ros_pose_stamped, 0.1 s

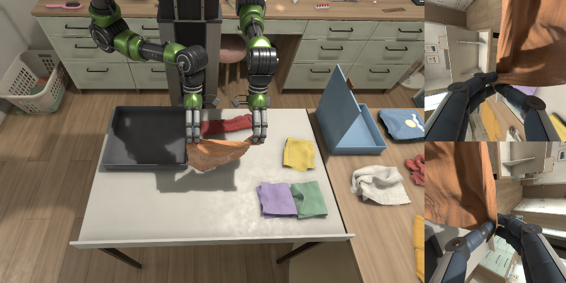R 401 12 240, 87 0 -50, 50 0 87, 0, tips 0 -6 146, 12 4 147, -12 6 148. L 402 217 240, 86 0 -50, -50 0 -86, 0, tips 0 5 145, 12 -4 147, -12 -4 147. Base. Camera 828 35 868, -55 5 -83, 4 100 3
right_pose: {position: {x: 0.4007, y: 0.0119, z: 0.2402}, orientation: {x: 0.614, y: 0.610, z: 0.354, w: 0.354}}
right_gripper: {position: 0.0000}
right_thumb: {thumb_x: 0.0000, thumb_y: -0.0060, thumb_z: 0.1461}
right_index: {index_x: 0.0115, index_y: 0.0043, index_z: 0.1471}
right_middle: {middle_x: -0.0115, middle_y: 0.0055, middle_z: 0.1476}
left_pose: {position: {x: 0.4019, y: 0.2172, z: 0.2395}, orientation: {x: -0.611, y: 0.615, z: -0.352, w: 0.353}}
left_gripper: {position: 0.0000}
left_thumb: {thumb_x: 0.0000, thumb_y: 0.0048, thumb_z: 0.1450}
left_index: {index_x: 0.0115, index_y: -0.0045, index_z: 0.1467}
left_middle: {middle_x: -0.0115, middle_y: -0.0040, middle_z: 0.1470}
base: {forward: 0.0000, left: 0.0000, turn_left: 0.000}

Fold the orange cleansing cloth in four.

right_pose: {position: {x: 0.4107, y: 0.0111, z: 0.2147}, orientation: {x: 0.615, y: 0.611, z: 0.352, w: 0.352}}
right_thumb: {thumb_x: 0.0000, thumb_y: 0.0116, thumb_z: 0.1368}
right_index: {index_x: 0.0115, index_y: -0.0093, index_z: 0.1408}
right_middle: {middle_x: -0.0115, middle_y: -0.0090, middle_z: 0.1409}
left_pose: {position: {x: 0.4120, y: 0.2178, z: 0.2146}, orientation: {x: -0.612, y: 0.616, z: -0.350, w: 0.351}}
left_thumb: {thumb_x: 0.0000, thumb_y: -0.0104, thumb_z: 0.1371}
left_index: {index_x: 0.0115, index_y: 0.0078, index_z: 0.1404}
left_middle: {middle_x: -0.0115, middle_y: 0.0084, middle_z: 0.1403}
base: {forward: 0.0000, left: -0.0002, turn_left: 0.000}
